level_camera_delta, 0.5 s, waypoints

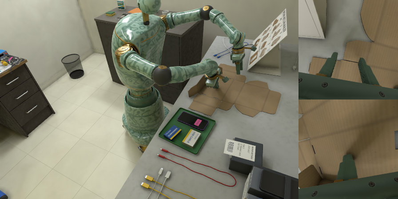R 324 798 968, 35 90 27, -49 42 -76, 0. L 492 775 1080, 17 96 -21, -55 -9 -83, 50. Base. Camera 814, -7 66 75, 99 11 0

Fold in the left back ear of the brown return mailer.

R499508502500500501500 L505522483500504499500 B500500500
